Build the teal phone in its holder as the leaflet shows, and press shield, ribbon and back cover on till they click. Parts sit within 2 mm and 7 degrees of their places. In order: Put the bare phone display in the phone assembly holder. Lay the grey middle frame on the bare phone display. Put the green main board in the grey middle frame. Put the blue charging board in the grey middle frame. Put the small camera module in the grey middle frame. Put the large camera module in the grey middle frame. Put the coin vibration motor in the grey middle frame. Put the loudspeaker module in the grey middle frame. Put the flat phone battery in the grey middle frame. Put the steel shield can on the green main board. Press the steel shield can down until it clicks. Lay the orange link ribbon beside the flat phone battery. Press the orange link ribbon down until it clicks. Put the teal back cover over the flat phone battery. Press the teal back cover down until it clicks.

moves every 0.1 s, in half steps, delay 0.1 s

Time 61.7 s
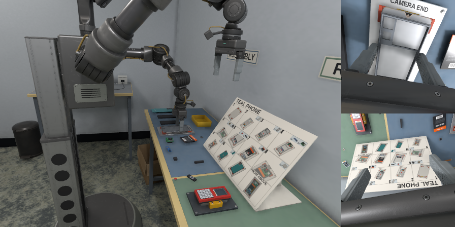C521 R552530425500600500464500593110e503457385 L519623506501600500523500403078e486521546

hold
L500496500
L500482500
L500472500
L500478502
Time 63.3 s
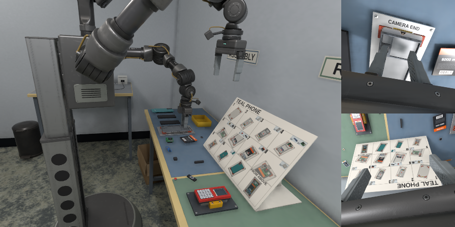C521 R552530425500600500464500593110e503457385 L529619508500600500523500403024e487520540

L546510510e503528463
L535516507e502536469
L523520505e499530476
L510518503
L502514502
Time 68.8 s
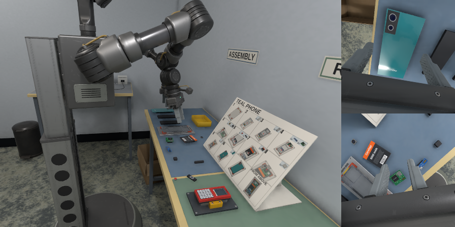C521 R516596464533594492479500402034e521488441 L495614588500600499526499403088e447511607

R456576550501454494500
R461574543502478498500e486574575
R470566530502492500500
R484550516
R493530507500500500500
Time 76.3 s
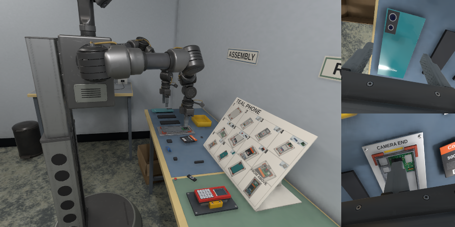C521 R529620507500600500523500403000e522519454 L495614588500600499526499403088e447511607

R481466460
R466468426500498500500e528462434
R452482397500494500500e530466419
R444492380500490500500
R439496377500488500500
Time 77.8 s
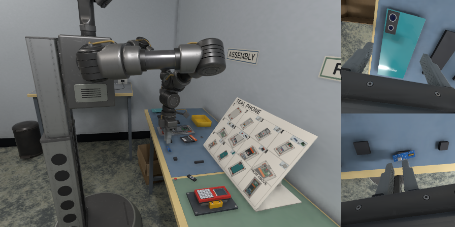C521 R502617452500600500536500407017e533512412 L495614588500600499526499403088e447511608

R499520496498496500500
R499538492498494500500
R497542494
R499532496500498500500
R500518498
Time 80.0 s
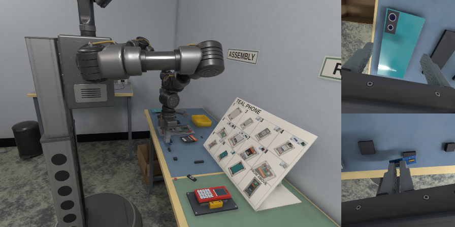C521 R501616460500600500537500407008e532512420 L495614588500600499526499403088e447511607

R494492626500514500500e476490612
R493500630500516500500
R492500626500514500500
R493504612500512500500
R495510598502508500500
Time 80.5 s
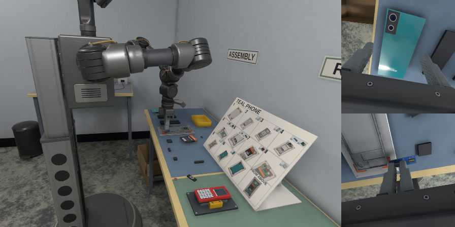C521 R500615491500600499525499403008e525513447 L495614588500600499526499403088e447511607

R497522567502504500500
R499530538
R502524514
hold
hold
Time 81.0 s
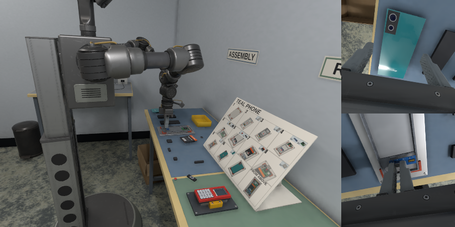C521 R500620501500600500523500403008e522518455 L496614588500600499526499403088e447511607

hold
hold
R498506500500502500500
R500512500
R500516498500502500500
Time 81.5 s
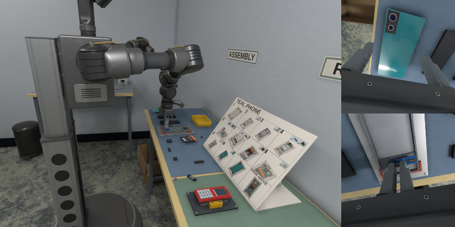C521 R500621501500600500522500403008e522519455 L495614588500600499526499403088e447511607

R500514498
R500510500
hold
hold
R500502498500500500506
hold
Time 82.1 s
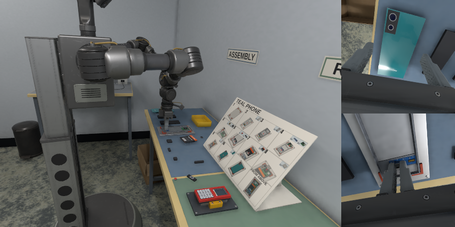C521 R500623501500600500522500402008e522520455 L495614588500600499526499403088e447511608

hold
hold
R498500502
R498488502
R500478502
R500480500
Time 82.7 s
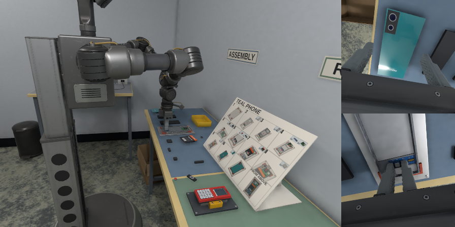C521 R500622501500600500522500402014e522519455 L495614588500600499526499403088e447511608

hold
hold
hold
R503472496500500500511e501474494
R508446485e506452481
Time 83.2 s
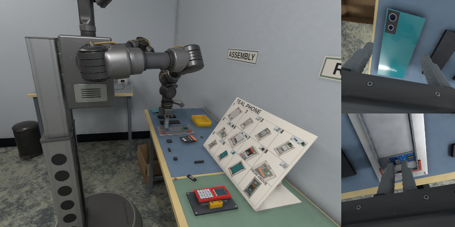C521 R499620501500600500522500402014e522516454 L495614588500600499526499403088e447511607

R524440454e518446451
R542454422
R557474398
R564490387
R563500385
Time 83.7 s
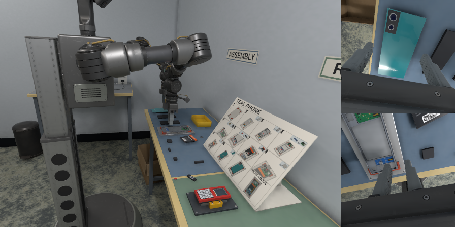C521 R509608484500600500522500402025e529507433 L495614588500600499526499403088e447511608

R564500387e519490381
R563500385e510488380
R562500387
R564500387
R564500387
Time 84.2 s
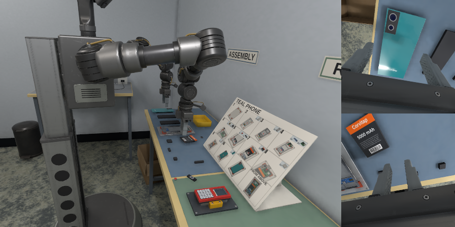C521 R525608455500600500522500402025e532505401 L495614588500600499526499403088e447511608

R564500387e482514381
R564498387e477518384
R564500387501494496500e469518389
R566500386501490492500e464520392
R566500388503484490500e459522401
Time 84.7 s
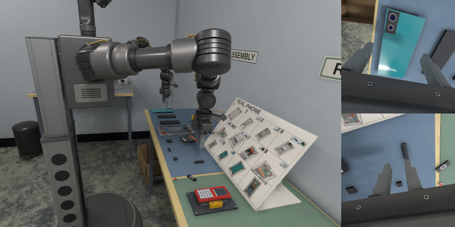C521 R542609426501600501524501403025e525509372 L495614588500600499526499403088e447511608

R568498386502480488500e453528401
R566500386504478485500
R566500386504476485500
R568498388506476483500
R566498390506474483500
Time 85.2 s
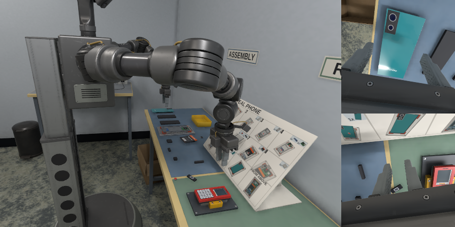C521 R559608397512599506542501409025e512515350 L495614588500600499526499403088e447511608

R566500390508474485500
R566498390508474485500
R568498388508476487500
R565498393506478487500
R565500393507480489500
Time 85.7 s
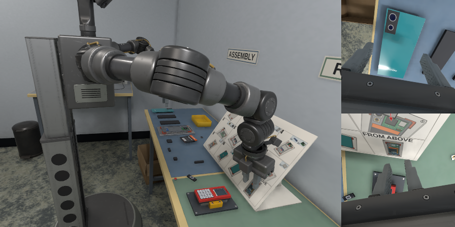C521 R576608368521596517560501420025e505519342 L495614588500600499526499403088e447511608

R561504397507482491500
R553520414505488493500
R541538432501494496500
R525546462
R510544485
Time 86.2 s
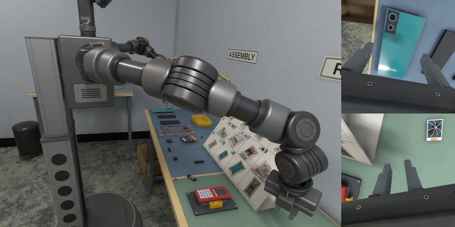C521 R589613346524594524569501427025e514527352 L495614588500600499526499403088e447511608

R502528498
hold
R500500502500500498500
hold
hold
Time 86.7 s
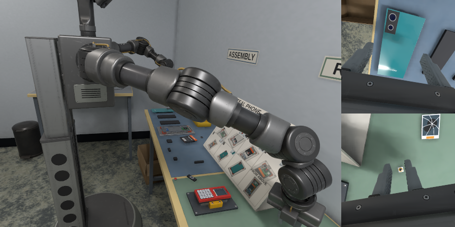C521 R589618345525594524569500427025e514530353 L495614588500600499526499403088e447511607

hold
R495518495
R491536491
R491544491
R497534494
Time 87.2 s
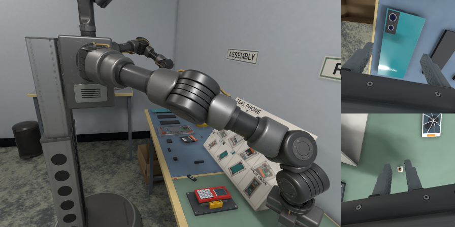C521 R588623344525594524569500427025e514533353 L495614588500600499526499403088e447511607

R498520498
hold
hold
hold
hold
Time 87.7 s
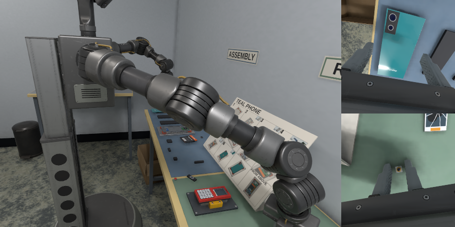C521 R588626344525594524569500427025e514535353 L495614588500600499526499403088e447511608

R500500500500500500485
hold
hold
hold
hold
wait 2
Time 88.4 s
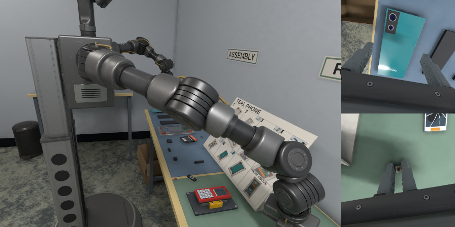C521 R588626344525594524569500427012e514535353 L495614588500600499526499403088e447511607

R500500500500500500497
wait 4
R500472500
R499442504
R487416522
R474412548500498502500
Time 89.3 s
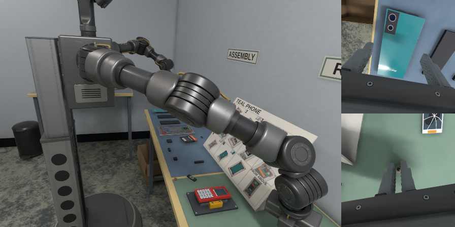C521 R588619344525594524569500427011e512527349 L496614588500600499526499403088e447511607

R456438580500494502500
R444470608500490502500
R435492621500486500500
R436498623500482500500
R434500624500478500500
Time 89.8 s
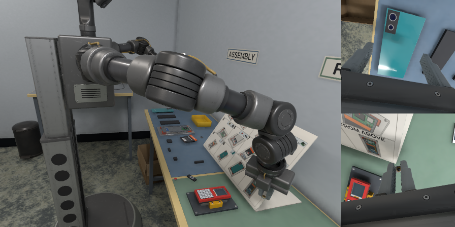C521 R575608368523594525574499433011e501520338 L495614588500600499526499403088e447511607

R434500626502474502500
R432502626502472502500
R434502624502470502500
R434502626500468502500
R434500624500468500500
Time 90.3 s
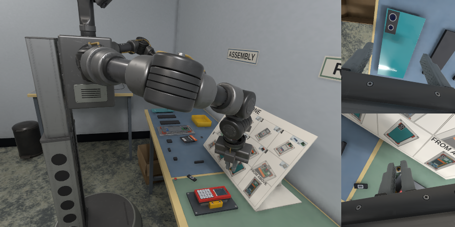C521 R558608399517594530588500452011e505521341 L495614588500600499526499403088e447511607

R434500626500468500500
R438500625502468502500e550492558
R446500626502466502500
R455498631500466500500
R463498632500468500500
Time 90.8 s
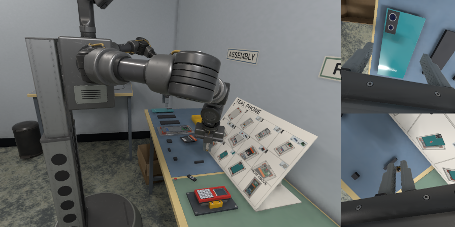C521 R543608432507594533598500479011e519519358 L495614588500600499526499403088e447512608

R465500636500468502500
R469500635502470502500
R469500635502472500500e544494623
R469500633500474500500
R467500633500474500500
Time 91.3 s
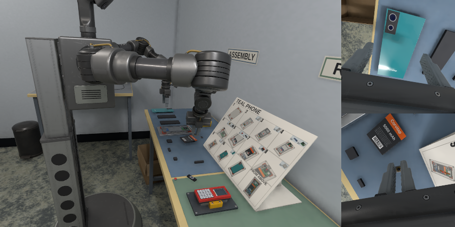C521 R535608466498594534600500506011e531519390 L496614588500600499526499403088e447511607

R467500633500478500500
R469498633502482500500
R471500631502488500500
R472504627500492500500
R478524606
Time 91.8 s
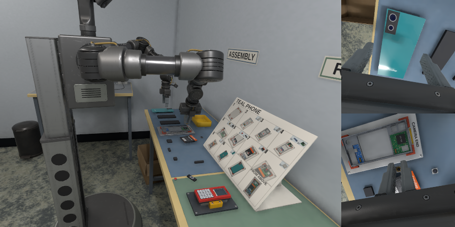C521 R527608501492594533597501522011e532521423 L495614588500600499526499403088e447511607

R484544577
R491554541502500498500
R498548514
R500530500
R500512498
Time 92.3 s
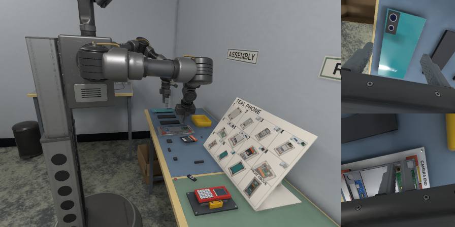C521 R524619515492594533597500523011e530529435 L495614588500600499526499403088e447511607

hold
hold
R502504500
R506510501
R504514501
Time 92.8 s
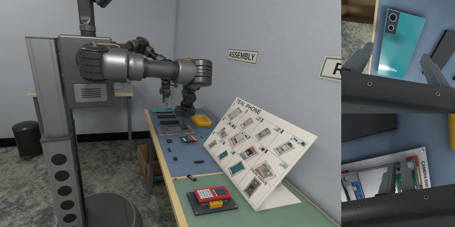C521 R524620515492594533597500523011e530530435 L495614588500600499526499403088e447511607

R502512500
R498508500
hold
hold
R500498500
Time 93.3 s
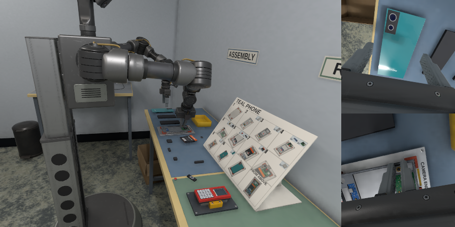C521 R525622515492594533597500523011e529531436 L495614588500600499526499403088e447511607

R500494500
R500498498
R500502498
R500504498
R500502500
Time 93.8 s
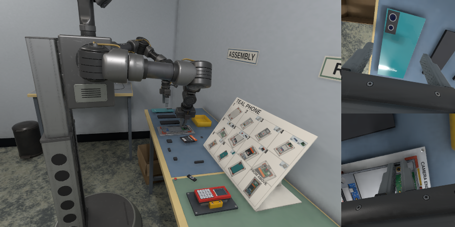C521 R525622515492594533597500523011e529531435 L495614588500600499526499403088e447511607

hold
hold
R500500500500500500506
hold
hold
hold
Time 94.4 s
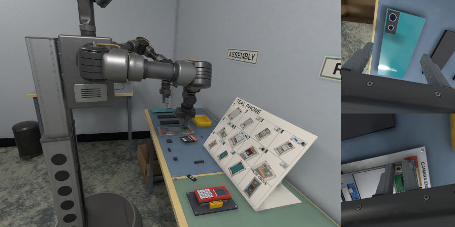C521 R525622515492594533597500523017e529531436 L495614588500600499526499403088e447511607

R500494500
R500484500
R500480500
hold
hold
